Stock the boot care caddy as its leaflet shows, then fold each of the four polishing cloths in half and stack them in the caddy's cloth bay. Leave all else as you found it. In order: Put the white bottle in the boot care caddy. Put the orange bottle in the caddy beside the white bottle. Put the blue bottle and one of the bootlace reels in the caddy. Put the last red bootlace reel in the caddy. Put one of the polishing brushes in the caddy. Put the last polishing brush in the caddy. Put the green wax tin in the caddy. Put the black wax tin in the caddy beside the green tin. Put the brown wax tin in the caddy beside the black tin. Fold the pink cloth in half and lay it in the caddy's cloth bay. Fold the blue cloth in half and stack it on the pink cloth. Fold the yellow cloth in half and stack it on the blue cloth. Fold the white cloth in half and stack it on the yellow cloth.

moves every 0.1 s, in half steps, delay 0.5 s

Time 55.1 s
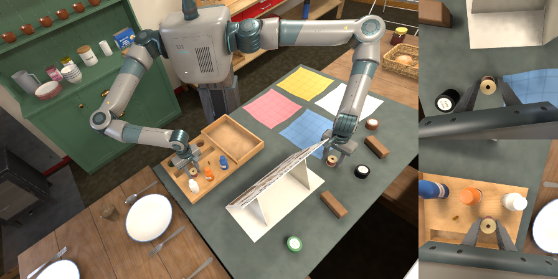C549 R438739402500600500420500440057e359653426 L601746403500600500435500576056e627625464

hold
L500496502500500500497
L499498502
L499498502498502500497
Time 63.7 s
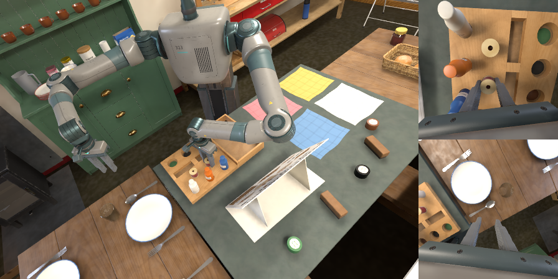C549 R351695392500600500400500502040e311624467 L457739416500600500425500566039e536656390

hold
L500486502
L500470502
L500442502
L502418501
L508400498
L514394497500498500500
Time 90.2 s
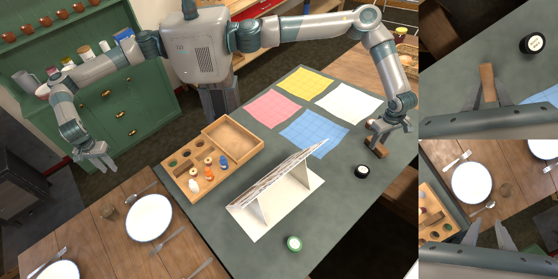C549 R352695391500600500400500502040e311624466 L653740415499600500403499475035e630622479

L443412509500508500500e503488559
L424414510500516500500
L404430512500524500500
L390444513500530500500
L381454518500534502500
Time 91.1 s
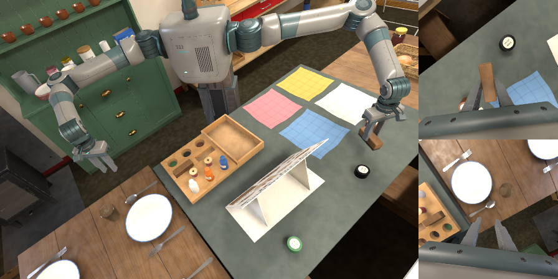C549 R352695392500600500400500502040e311624466 L637721416501600499401500485035e630618495

L377460518502538501500e503500485
Re501494498 L377458517500538502500e501502477
L377460517500538502500e502502467
L375464511500534500500e502508448
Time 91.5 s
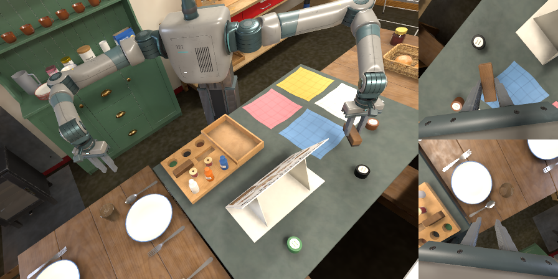C549 R352695391500600500400500502040e311624466 L617714419501600499400501507035e630617499

L375466502500532500500
L375474492500526500500
L375482484502522501500
L375486476500516502500
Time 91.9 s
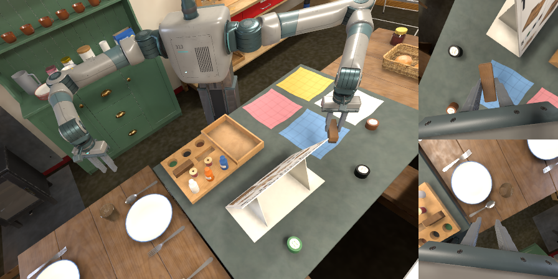C549 R352695391500600500400500502040e311623466 L596707421500600499404501529035e630617496

L376488471500516502500
L376488469500514502500
L374488470500516502500
L374488470500514500500
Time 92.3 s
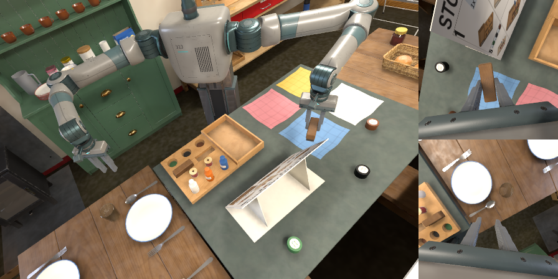C549 R352695392500600500400500502040e311623466 L575702421501600499411501546035e630619481

L374488472500514500500
L374488472500514500500e417514347
L375488474500516502500e407506355
L377492482500514502500
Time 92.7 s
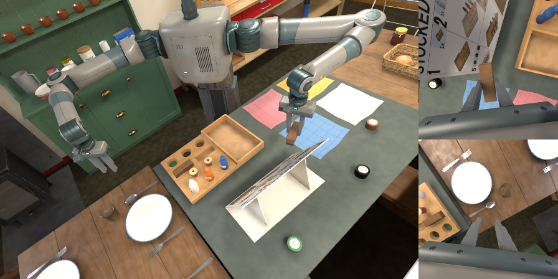C549 R352695391500600500400500502040e311623466 L553700416500600500416501554035e625622456

L377496494500514502500
L380504512499512502500
L379510528498512500500
L382516540500512500500
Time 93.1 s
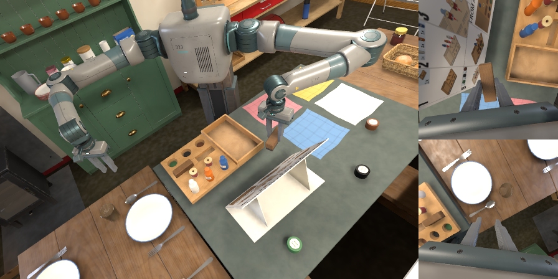C549 R352695391500600500400500502040e311623466 L532699411501600500421501561035e611625430

L381516544500512502500e364522409
L382518548500512502500
L382518548500512502500
L382518548500512502500
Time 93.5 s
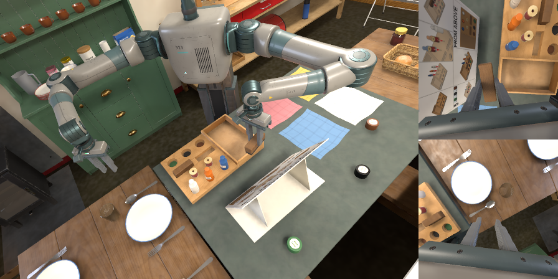C549 R352695391500600500400500502040e311624467 L508699411500600500426500568035e593627409

L382518548500510502500
L384518548500510502500
L386522547500510502500
L395532545500510502500
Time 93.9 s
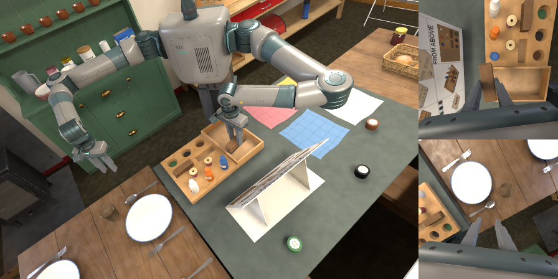C549 R352695391500600500400500502040e311624467 L490702417500600500431501572035e568631394

L407544542
L429558537500504502500
L449568528
L470574519e468554514
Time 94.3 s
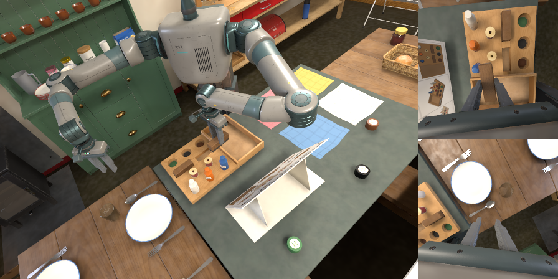C549 R352695391500600500400500502040e311624467 L470706425500600500435500576035e542637386

L486572511e487546513
L495568505
L500560502
L502546501
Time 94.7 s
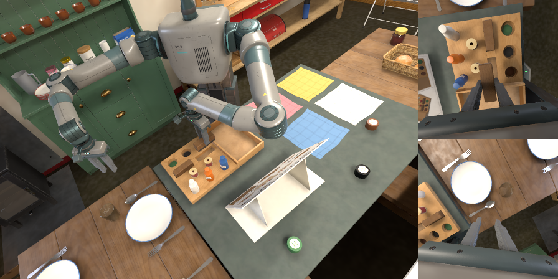C549 R351695392500600500400500502040e311624467 L454714432500600500438500579035e524646386

L502532501
hold
L502506501
hold
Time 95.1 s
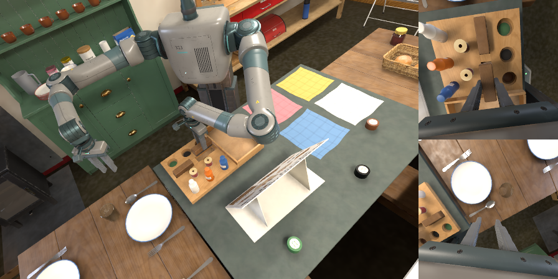C549 R352695392500600500400500502040e311624467 L451728433500600501439499579035e523654389

hold
hold
hold
L505498503
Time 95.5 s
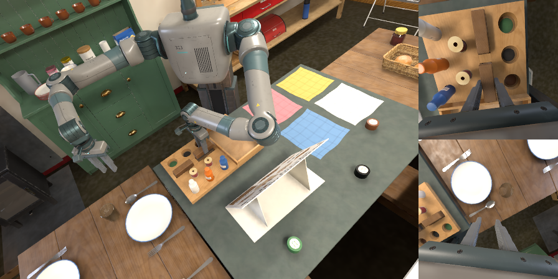C549 R351695392500600500400500502040e311624467 L451732433500600501439499579035e523657390

hold
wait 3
L502500501
L502502501
L502508501
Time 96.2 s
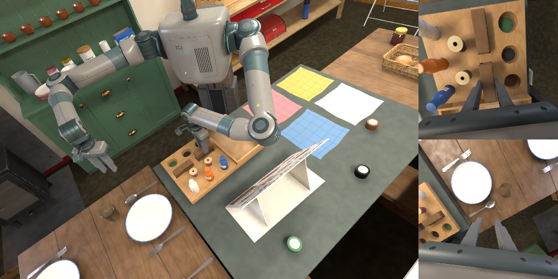C549 R351695392500600500400500502040e311624467 L451732434499600500438499579035e524657390

L502514501
L502522501
L502526501
L502524501
L502518501
hold
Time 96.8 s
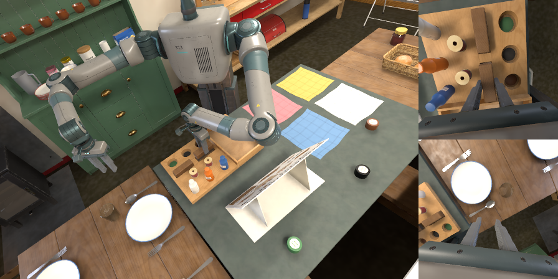C549 R351695392500600500400500502040e311624467 L451733434500600501439499579035e524658390

hold
hold
L502502501498500500521
hold
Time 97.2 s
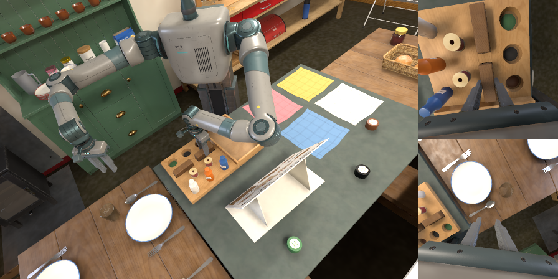C549 R351695392500600500400500502040e311624467 L451737434500600501438499579035e524660391

hold
hold
hold
hold
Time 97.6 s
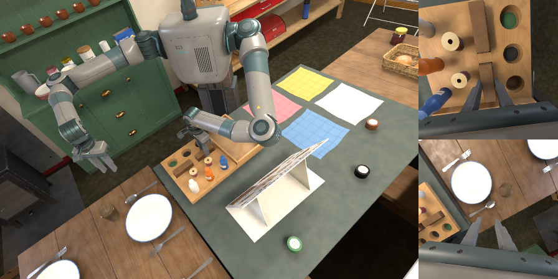C549 R351695392500600500400500502040e311624467 L451738434500600500439499579041e524661391

L502486501
L502472501
L502446500
L502424501
L505406497e497436478
L512400491e505430478
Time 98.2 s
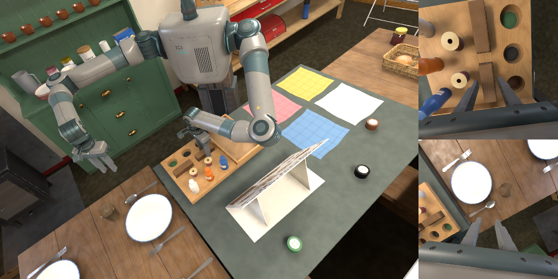C549 R351695392500600500400500502040e311624467 L451738434500600500439500579056e524661391

L529406473502496500500e534424480
L545418457502492500500
L562428438502488500500
L571434428500486500500
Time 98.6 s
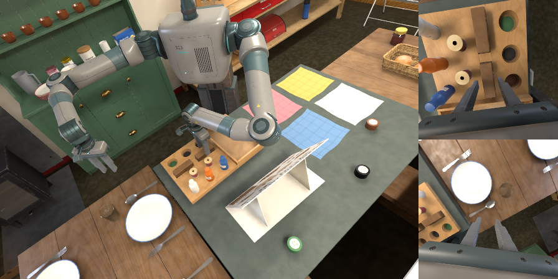C549 R351695392500600500400500502040e311624467 L451729433499600500439500579056e523654389

L578438420500486498500
L580440420500486498500
L579440418500486498500
L580440420500486500500
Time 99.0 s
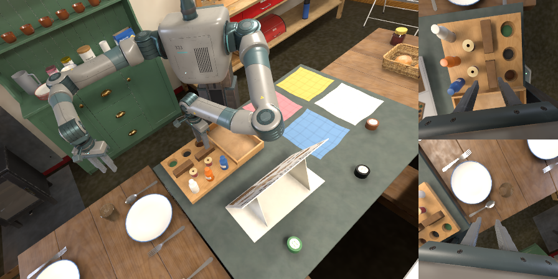C549 R351695392500600500400500502040e311624467 L457712427499600500436499577056e532642386

L579440418500486500500
L579440418500486500500
L577442416500486498500
L577442414500486498500
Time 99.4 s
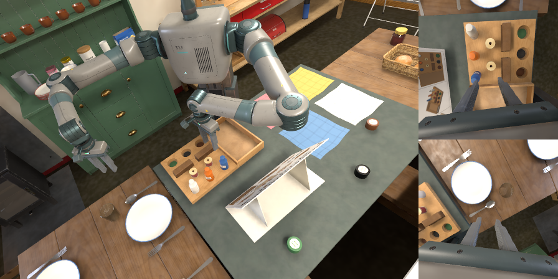C549 R352695392500600500400500502040e311624467 L469703415500600500430500572056e552632388

L574444413500486498500
L574446411500486500500
Re503504495 L571448409500486500500e546470528
L571448407498486500500
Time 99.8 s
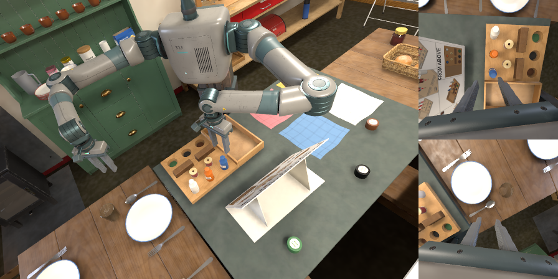C549 R352695392500600500400500502040e311624467 L482693400499600500425499566056e569624394

L573448407498486499500
L573450407498486499503
L570458406500486498500
L570466404500486498505
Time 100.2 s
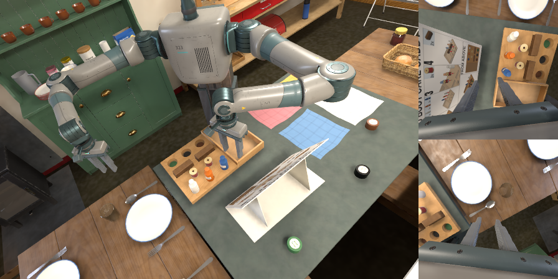C549 R352695392500600500400500502040e311624467 L495684385499600501419499559056e580619400

L567478398498486499500
L568488396498486499506
L566496394498486499500e486492491
L565500392498486499504e478494487
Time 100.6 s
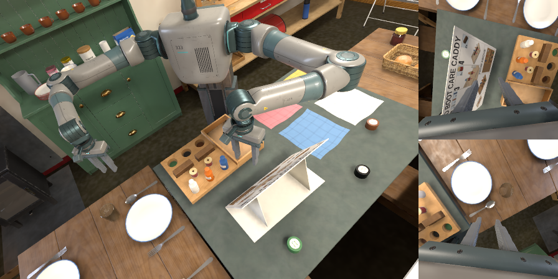C549 R352695392500600500400500502040e311624467 L507675368499600501415499552059e585615403

L562506395498488499500
L558518398498488499500
L550542408
L544564416
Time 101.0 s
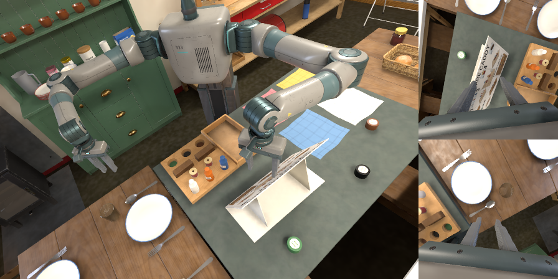C549 R352695391500600500400500502040e311624467 L519671351500600501411499545070e585614403

L538584425498498499500
L533594431
L526602445
L517606459e459546483
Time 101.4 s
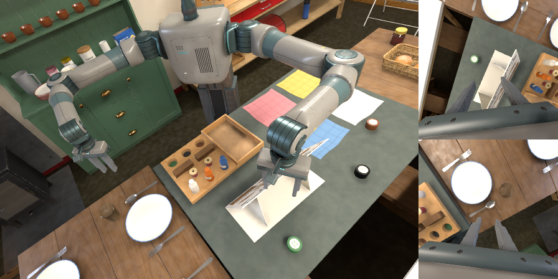C549 R352695391500600500400500502040e311624467 L529673332499600502408499538074e580615400

L511608475496500499500
L504610489
L501612498
L500610500
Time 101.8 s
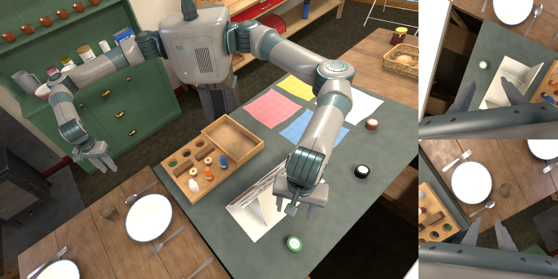C549 R352695391500600500400500502040e311624467 L536687319499600502407499537074e572622395

L500604500
L500596500
L500576502
L499552502
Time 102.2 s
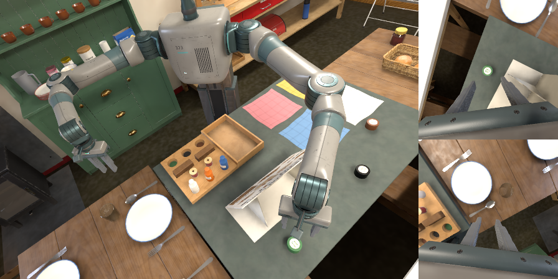C549 R352695391500600500400500502040e311624467 L538706315500600501407499537074e569631394

L500526502
hold
hold
hold
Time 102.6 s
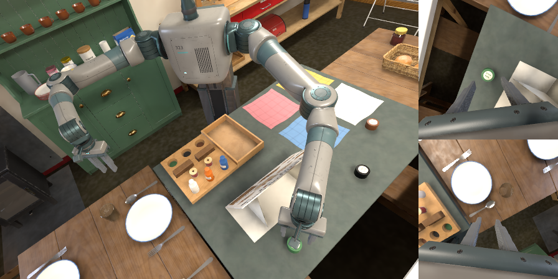C549 R352695391500600500400500502040e311624467 L538726314500600501407500537074e565640394

hold
hold
L499496502
hold
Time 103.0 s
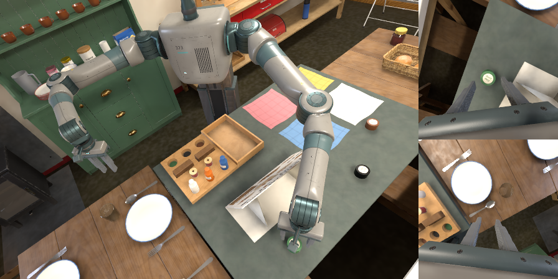C549 R352695391500600500400500502040e311624467 L538729314500600500407500537074e564642394

hold
L499504502
L499512504
L499526504
L501538504e476518495
L501546504
L501546504
L499538504
L501526504
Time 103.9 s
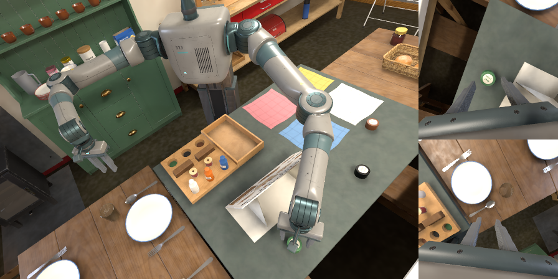C549 R352695392500600500400500502040e311624467 L538730314500600500407500537074e563643394

hold
L501504504
hold
L499498504500498500500
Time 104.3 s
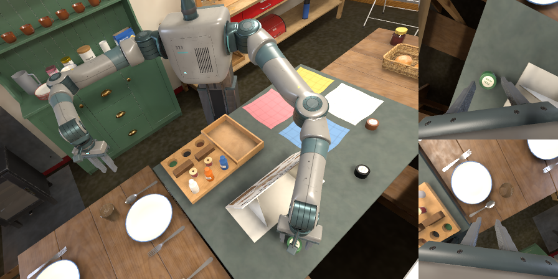C549 R352695391500600500400500502040e311624467 L538738315500600501407500537074e560646393

hold
hold
L500498502500500500496
hold
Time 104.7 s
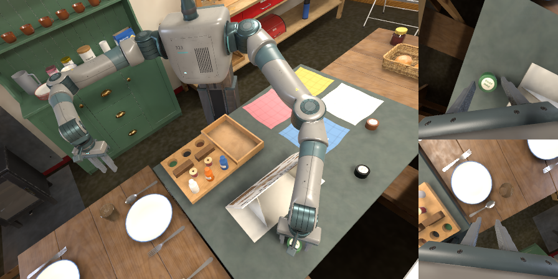C549 R352695392500600500400500502040e311624467 L538741315500600500407500537074e560648394

L500498502500500500496
hold
L501498504500500500496
hold
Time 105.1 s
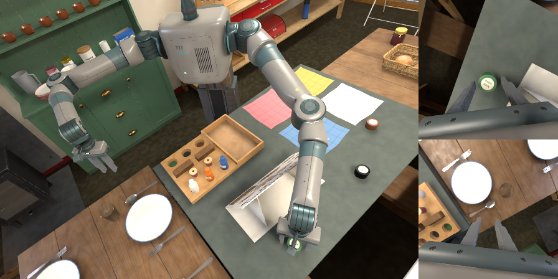C549 R352695391500600500400500502040e311624467 L538741315500600500407500536071e560648394

L501498504498500500496
hold
L501496504500500500496
hold
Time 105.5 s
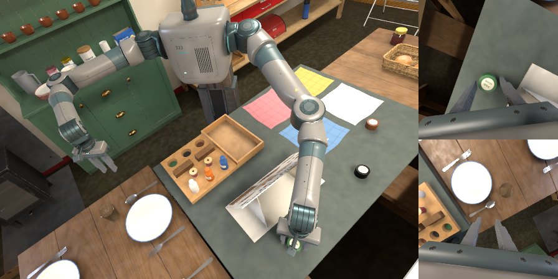C549 R352695391500600500400500502040e311624467 L538741314500600501407500536063e559648393

L499496502500500500496
hold
L499498502500500500496
hold
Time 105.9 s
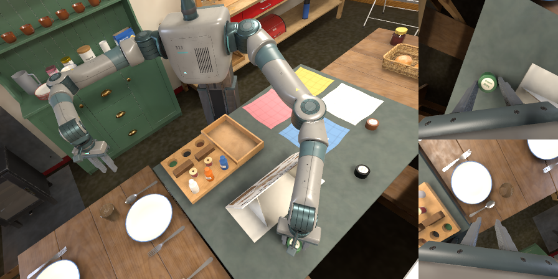C549 R352695392500600500400500502040e311624467 L538741315500600500407500536055e560648394

L501498504500500500496
hold
hold
hold
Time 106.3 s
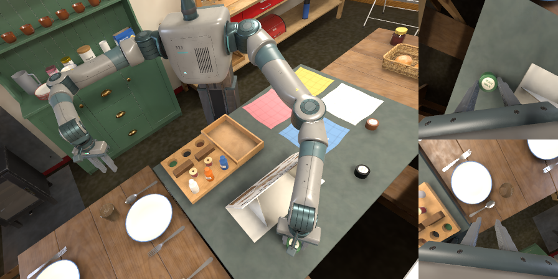C549 R352695391500600500400500502040e311624467 L538741315500600500407500536052e560648394

hold
hold
hold
hold
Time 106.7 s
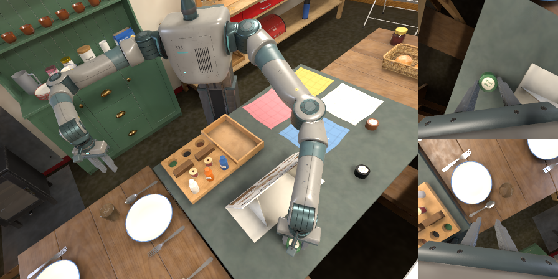C549 R352695391500600500400500502040e311624467 L538741315500600500407500536052e560648394

L501484506
L501466506
L501432504
L499404504
L499380504e523438495
L499370504e522430497
L497366505
L496366509
